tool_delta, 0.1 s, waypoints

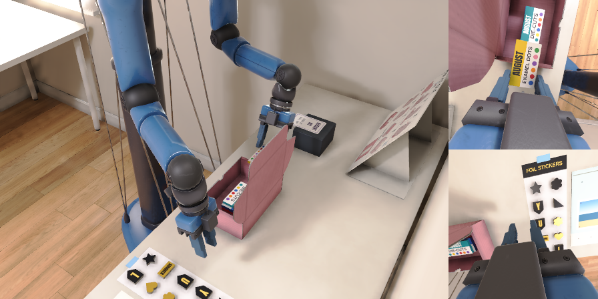R -45 818 626, 17 98 -12, -56 0 -83, 30. L 138 818 1002, -23 90 -37, -83 2 56, 53. Base. Camera 937, 0 64 77, 100 0 0

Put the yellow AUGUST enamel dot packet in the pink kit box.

R500500500500500500500 L598508547496501501498 B500500500
